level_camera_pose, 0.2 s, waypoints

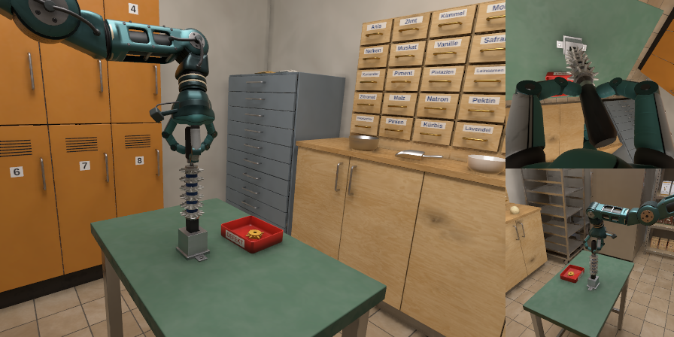R -140 144 714, -8 96 27, -31 -29 91, 24, tips 0 -22 135, 16 9 134, -17 10 134. Base. Camera 391, 1 23 97, 100 -4 0
R465536429492596527469471591024t500500500i500500500m500500500 B500500500

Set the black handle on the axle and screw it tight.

R466536429506596529520471594009t500512492i487492490m513492490
